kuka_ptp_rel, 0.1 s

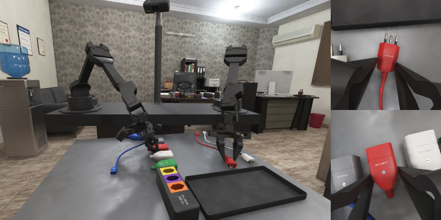R joints 43 47 82 32 39 103, 413 -51 14, -4 42 -91, 99 11 1, 43. L joints 32 40 97 164 -22 31, 511 218 12, 36 -10 -93, -25 -97 1, 31. Camera 994 -90 296, -97 13 -20, 12 99 3

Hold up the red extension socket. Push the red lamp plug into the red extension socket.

R: PTP_REL {A1 0.01, A2 0.00, A3 0.00, A4 0.03, A5 -0.09, A6 0.01}
R: GRIP(33.2)
L: PTP_REL {A1 0.00, A2 0.00, A3 0.00, A4 -0.09, A5 -0.03, A6 0.00}
L: GRIP(21.5)
